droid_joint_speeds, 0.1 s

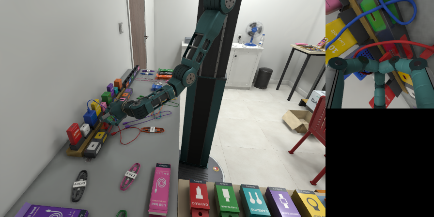R joints 40 22 51 -82 -71 -34, 366 -465 69, 14 -76 -63, 78 48 -40, 0, tips 0 -9 137, 5 3 135, -8 5 137. Torso joints 811. Base. Camera 958 8 580, -82 -23 -53, -28 96 1

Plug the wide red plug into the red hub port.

[0.01, 0.03, -0.10, -0.03, 0.01, 0.07, 0.83, 0.000, 0.000, 0.000, 0.000, 0.000, 0.000, 0.000, 0.000, 0.000, -0.001, 0.000, 0.000, 0.00]
